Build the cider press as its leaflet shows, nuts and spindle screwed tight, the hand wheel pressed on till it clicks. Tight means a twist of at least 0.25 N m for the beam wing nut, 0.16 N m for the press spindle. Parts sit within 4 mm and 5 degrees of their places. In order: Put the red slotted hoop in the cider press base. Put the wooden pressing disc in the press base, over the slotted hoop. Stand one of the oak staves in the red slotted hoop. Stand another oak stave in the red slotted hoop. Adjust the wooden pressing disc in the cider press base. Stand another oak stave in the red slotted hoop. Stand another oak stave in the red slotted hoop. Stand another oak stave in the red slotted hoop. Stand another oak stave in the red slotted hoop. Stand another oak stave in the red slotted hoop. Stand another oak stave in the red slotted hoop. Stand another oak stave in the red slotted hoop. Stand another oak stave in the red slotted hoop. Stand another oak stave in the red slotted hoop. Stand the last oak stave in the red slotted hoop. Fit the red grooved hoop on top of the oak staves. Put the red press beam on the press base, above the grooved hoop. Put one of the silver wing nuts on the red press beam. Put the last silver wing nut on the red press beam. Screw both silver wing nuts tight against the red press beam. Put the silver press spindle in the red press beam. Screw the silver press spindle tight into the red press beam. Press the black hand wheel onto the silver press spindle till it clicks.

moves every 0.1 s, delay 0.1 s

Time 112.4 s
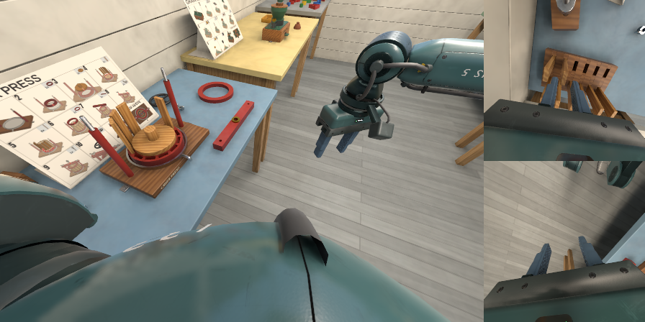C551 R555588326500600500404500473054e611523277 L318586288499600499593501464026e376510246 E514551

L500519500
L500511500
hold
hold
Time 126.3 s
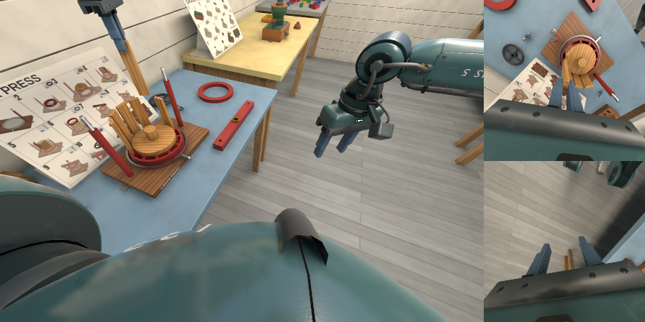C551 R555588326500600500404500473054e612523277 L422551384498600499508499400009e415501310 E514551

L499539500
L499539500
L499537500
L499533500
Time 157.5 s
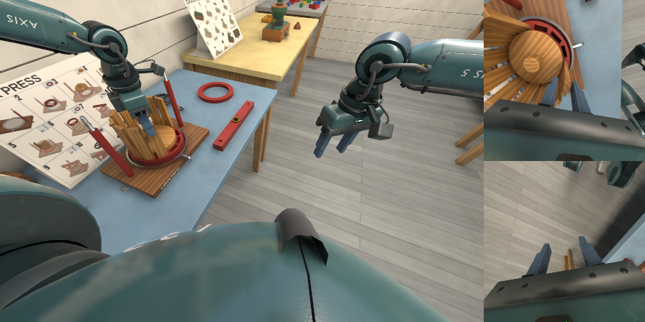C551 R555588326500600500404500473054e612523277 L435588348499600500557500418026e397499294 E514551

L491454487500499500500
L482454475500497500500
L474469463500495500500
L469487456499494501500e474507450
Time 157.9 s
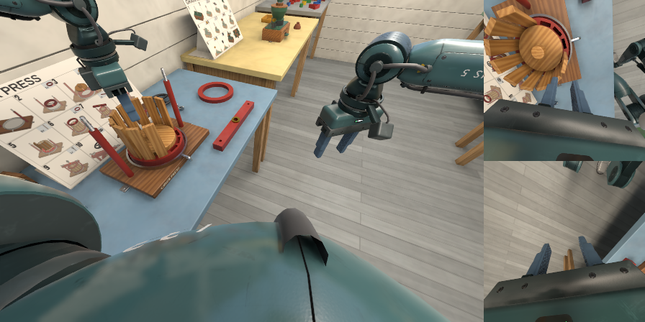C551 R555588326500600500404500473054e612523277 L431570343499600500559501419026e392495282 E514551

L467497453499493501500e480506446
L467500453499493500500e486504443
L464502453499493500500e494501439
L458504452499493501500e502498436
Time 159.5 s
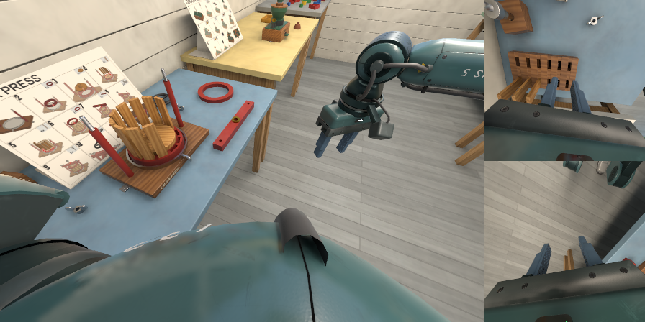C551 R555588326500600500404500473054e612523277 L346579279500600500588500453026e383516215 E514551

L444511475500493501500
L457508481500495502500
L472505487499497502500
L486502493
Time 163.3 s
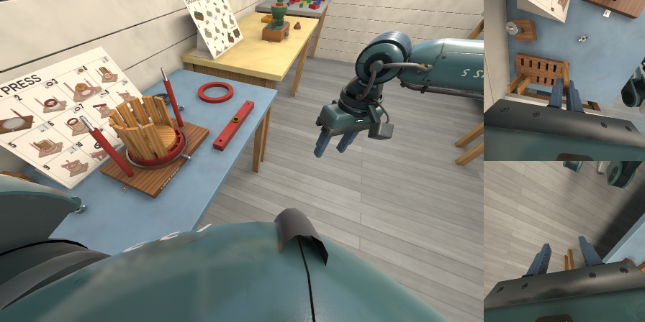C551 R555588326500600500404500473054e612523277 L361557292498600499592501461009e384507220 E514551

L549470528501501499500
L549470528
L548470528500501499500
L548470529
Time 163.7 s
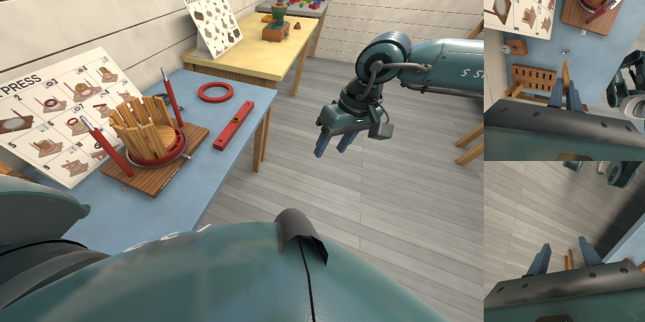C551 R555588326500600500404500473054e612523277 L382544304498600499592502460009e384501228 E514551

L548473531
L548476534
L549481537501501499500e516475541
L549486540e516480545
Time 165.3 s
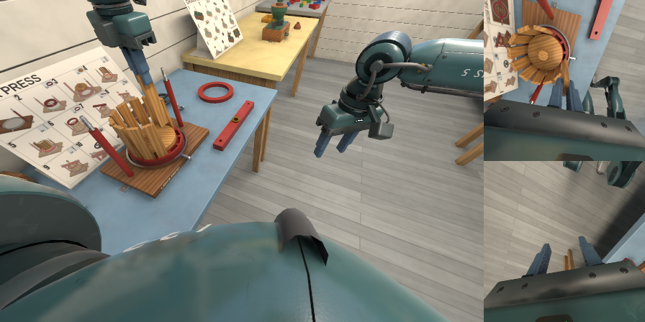C551 R555588326500600500404500473054e612523277 L443559356498600500590501457009e401494294 E514551

L499537500
L500536500
L500531500
L500525500
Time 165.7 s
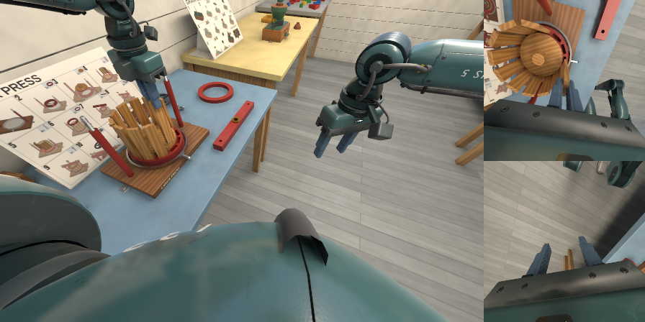C551 R555588326500600500404500473054e612523277 L442575356498600500590501457009e400499297 E514551

L500515500
L500506500
hold
hold
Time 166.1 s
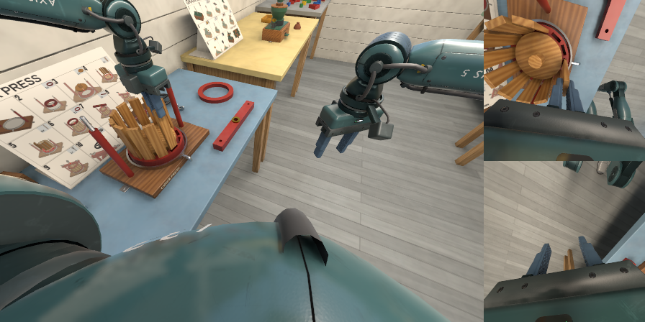C551 R555588326500600500404500473054e612523277 L442580356499600500590501457009e400501299 E514551

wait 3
L499503500
L499507500
L499511500
L499513500
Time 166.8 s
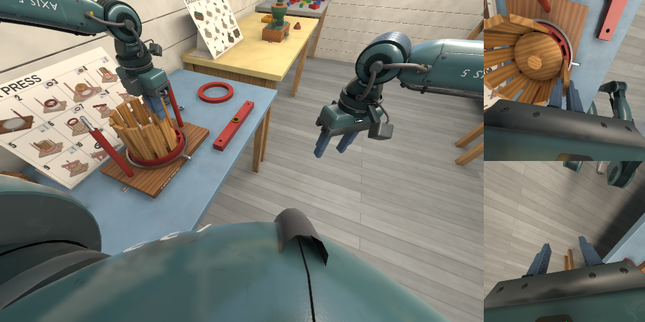C551 R555588326500600500404500473054e612523277 L442582356499600500590501457009e400501299 E514551

L499516500
L500516500
L500509500
L500503500
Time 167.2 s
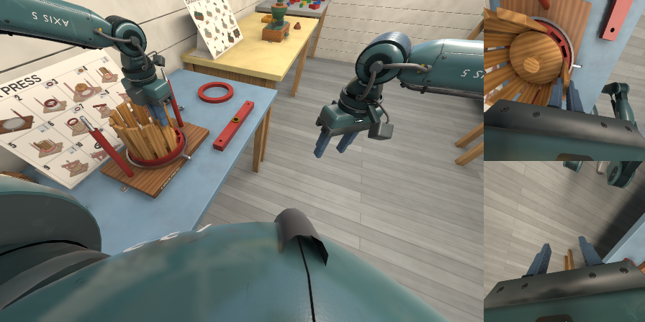C551 R555588326500600500404500473054e612523277 L442589356499600500590501457009e401503301 E514551

hold
hold
L500501500500500500517
L500500500
hold
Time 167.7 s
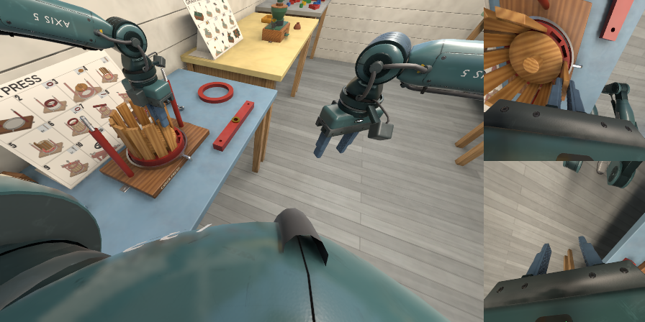C551 R555588326500600500404500473054e612523277 L442589356499600500590501457016e401503301 E514551

L500496500
L500482500
L496469499
L478467494e481499479
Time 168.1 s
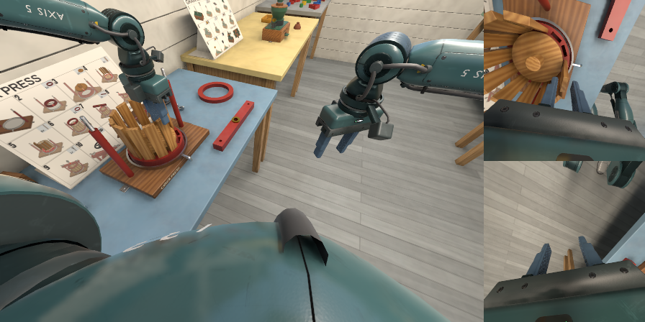C551 R555588326500600500404500473054e612523277 L442583356499600500590501457026e400502300 E514551

L458475489e468509470
L444487485500499500500
L439496483
L438501482
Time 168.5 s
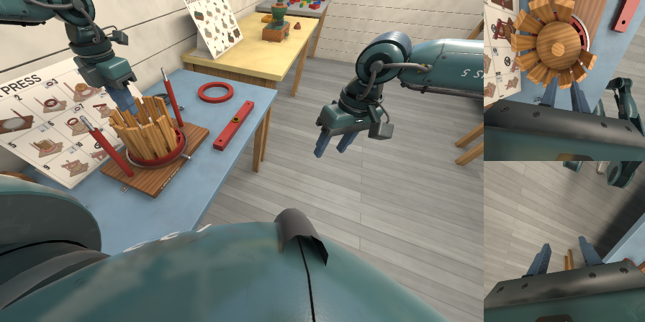C551 R555588326500600500404500473054e612523277 L423574351499600501591501458026e388505288 E514551

L439502482e467548467
L451502485499499500500
L465503487e487526481
L472502488e496496483
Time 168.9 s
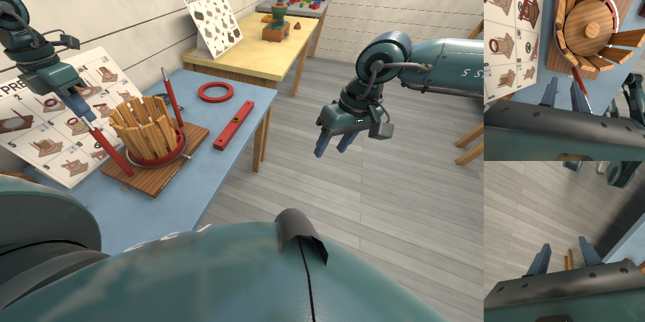C551 R555588326500600500404500473054e612523277 L400574344500600500591500459026e375524274 E514551

L471501487e501476480
L461502480e504466472
L451503471500499501500
L447504464
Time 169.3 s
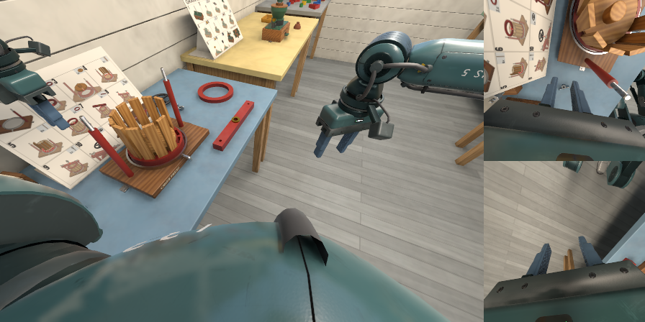C551 R555588326500600500404500473054e612523277 L384575336499600499591500459026e374516264 E514551

L449506460500499500500
L450507458
L452507457
L452506456499499501500
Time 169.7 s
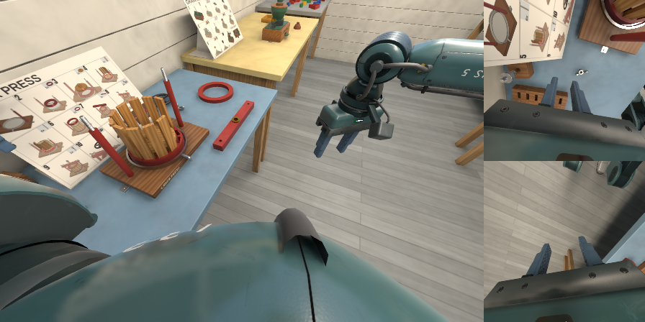C551 R555588326500600500404500473054e612523277 L362578319500600500592500460026e376508248 E514551

L452506457
L452506457500499501500
L452507456500499500500
L453507457
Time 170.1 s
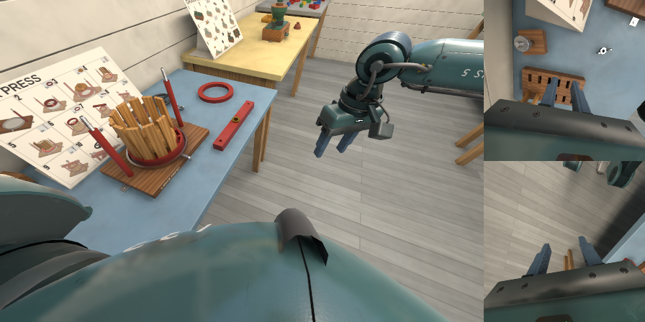C551 R555588326500600500404500473054e612523277 L342580299499600500592501462026e378507237 E514551

L452507457499499501500
L452506457
L454506458500499501500
L462505466
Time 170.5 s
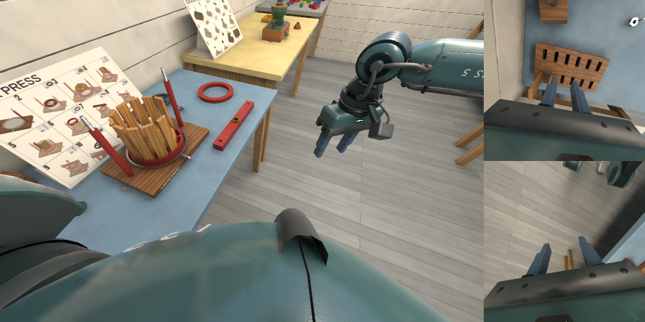C551 R555588326500600500404500473054e612523277 L321583280499600499593500463026e377512233 E514551

L473504476
L485502487
L493501494
hold
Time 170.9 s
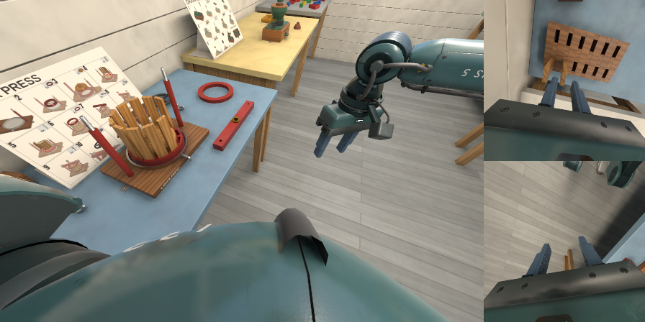C551 R555588326500600500404500473054e612523277 L311585271499600499593500463026e375517234 E514551

hold
hold
hold
hold
L500510500e498506499
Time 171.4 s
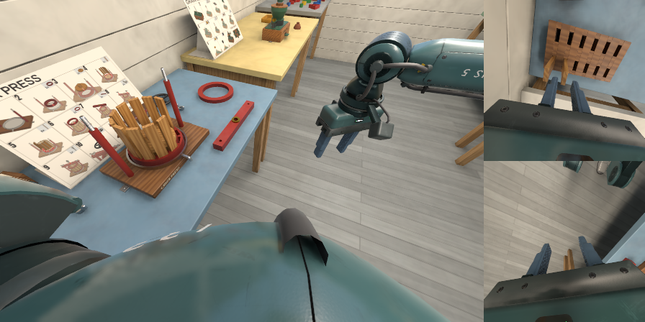C551 R555588326500600500404500473054e612523277 L311585270499600499593500463026e375517234 E514551

L501520501e497510499
L501523501e496510501
L500518501499500500500e498507502
L500510500
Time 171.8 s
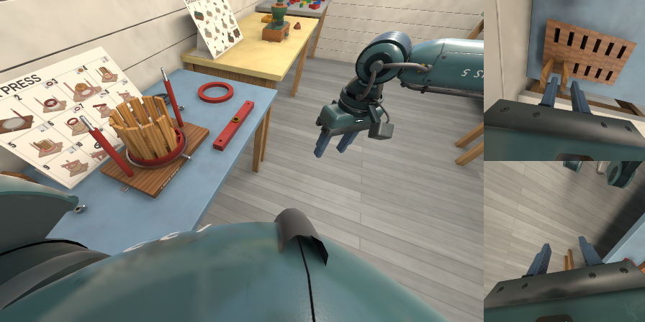C551 R555588326500600500404500473054e612523277 L311591271499600499593500463026e374520234 E514551

hold
hold
L500499500500500500474
hold
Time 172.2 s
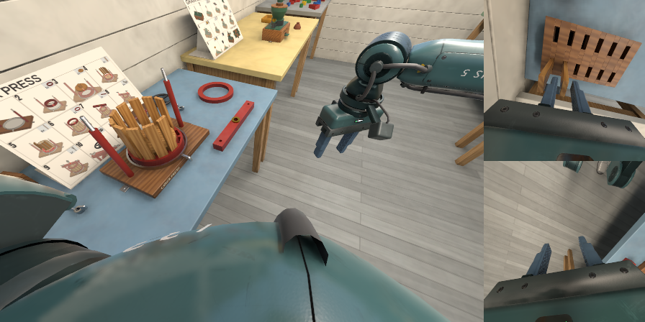C551 R555588326500600500404500473054e612523277 L311594271499600498593500463026e374521234 E514551

L500500500
hold
hold
hold
L500483500
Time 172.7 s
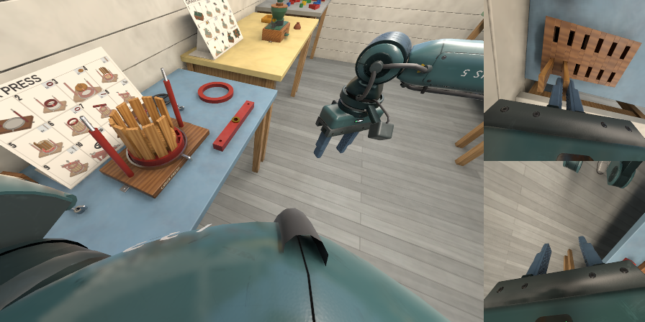C551 R555588326500600500404500473054e612523277 L311594271499600498593500464009e374521234 E514551

L503466503
L518460514500498500500
L535464529501496500500
L543467536501495500500
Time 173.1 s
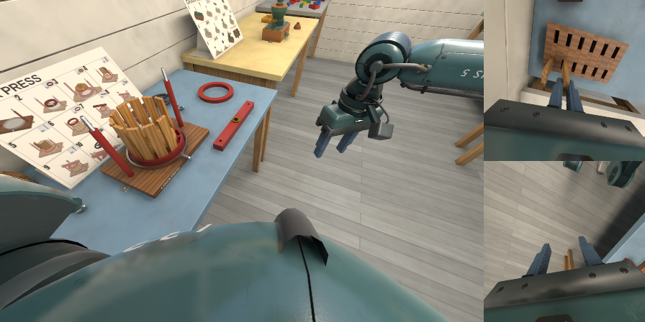C551 R555588326500600500404500473054e612523277 L314583273499600498594500465009e376515233 E514551

L545469537500495499500
L546470538500495499500
L546470538501495499500
L546470538501495499500
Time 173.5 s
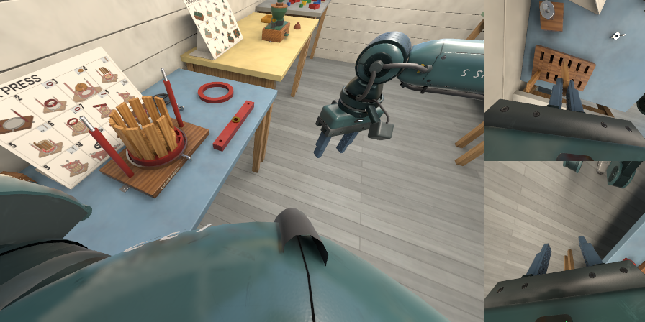C551 R555588326500600500404500473054e612523277 L333569289498600498596501471009e381504233 E514551

L546470538500495499500
L546470538500495499500
L546470538501495499500
L546470538501495500500e503492521
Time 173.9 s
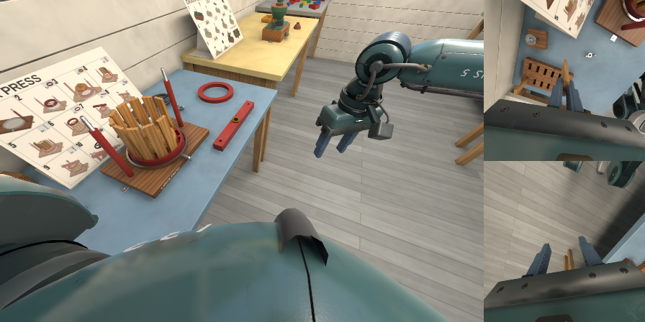C551 R555588326500600500404500473054e612523277 L350557304499600498597501478009e385496239 E514551

L545470538500495500500e499497525
L545471538500495499500
L545471538501495499500
L547473538501495499500
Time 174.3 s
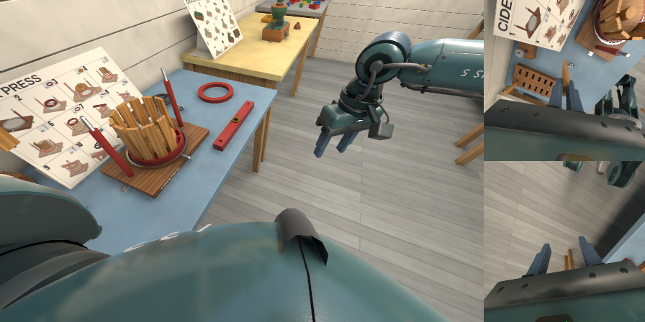C551 R555588326500600500404500473054e612523277 L373543323498600499599502486009e387492250 E514551

L549475537500495500500e514490536
L551480536500495500500e514493536
L554485535501495499500e516494536
L556490534501495499500e516497536
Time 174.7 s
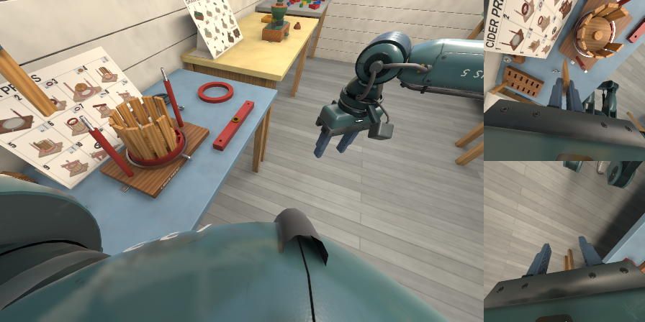C551 R555588326500600500404500473054e612523277 L394532339498600498600502493009e393486265 E514551

L557495532501495500500e517500537
L558498531501495500500e519501538
L558501530501495499500e521504539
L556511529501495499500e521509539
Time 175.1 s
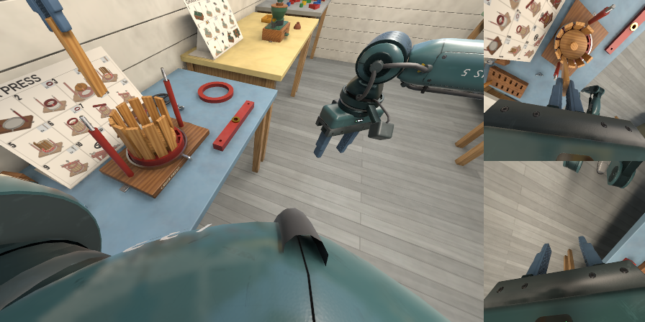C551 R555588326500600500404500473054e612523277 L419529353498600499600502501009e401485282 E514551

L552523528501496500500e518514538
L540539522501497500500e507521532
L526551514501498499500e499522523
L512551507e495518513
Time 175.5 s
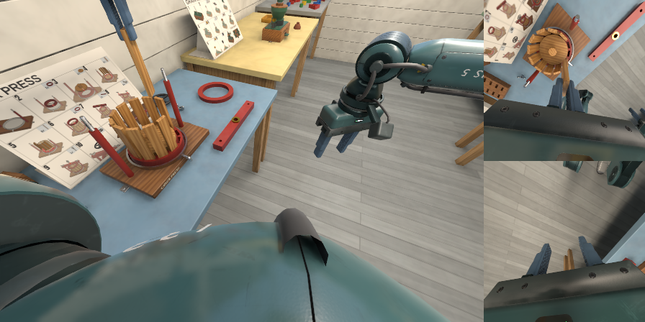C551 R555588326500600500404500473054e611523277 L441539364498600499600502507009e408491298 E514551

L504545503500499500500e494514508
L500541501
L499540500
L500539500
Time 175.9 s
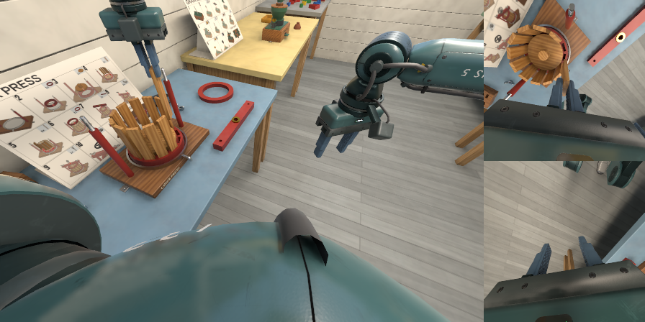C551 R555588326500600500404500473054e612523277 L445560366498600499600502508009e407498303 E514551

L500537500
L499533500
L499527500
L500516500
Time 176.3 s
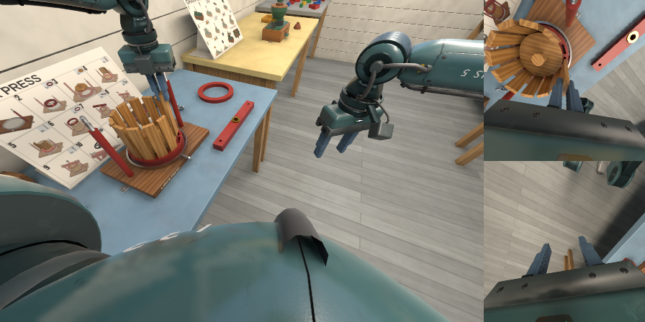C551 R555588326500600500404500473054e612523277 L444576366498600499600502508009e406502305 E514551

L500506500
L500501500
hold
L500500500
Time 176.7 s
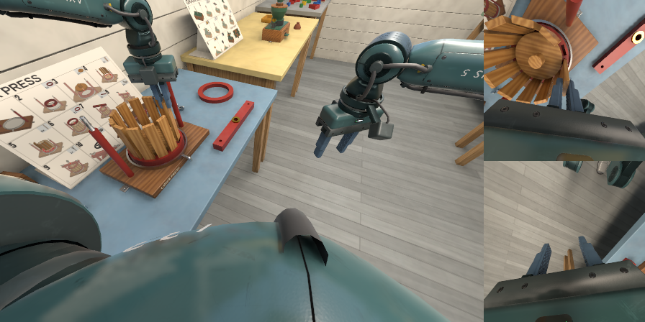C551 R555588326500600500404500473054e612523277 L444580366498600499600502508009e406504306 E514551

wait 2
L500503499
L499507499
L499511499
L499513500
L500515500
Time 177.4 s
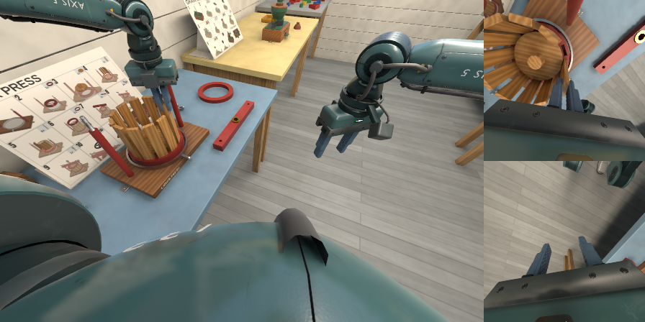C551 R555588326500600500404500473054e612523277 L444583366498600500600502508009e406504306 E514551

L500515500
L500510500
Le497504500
hold
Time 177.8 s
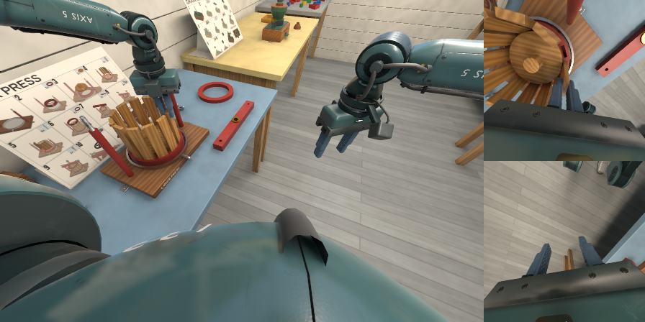C551 R555588326500600500404500473054e612523277 L444588366498600500600502508009e406506308 E514551

hold
L500501500500500500517
hold
hold
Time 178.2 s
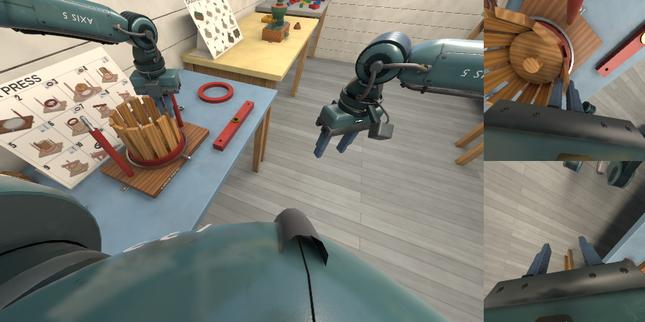C551 R555588326500600500404500473054e612523277 L444588366498600500600502508009e405507308 E514551

L500497500
L500483500
L496469498
L480467491500502499500
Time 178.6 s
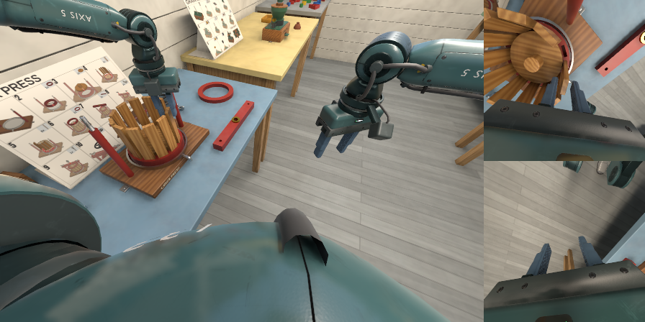C551 R555588326500600500404500473054e612523277 L444586366498600500600502508026e405506307 E514551

L462473483500503499500
L450486477500504500500
L444496474500505500500
L442500474499505500500e458532462
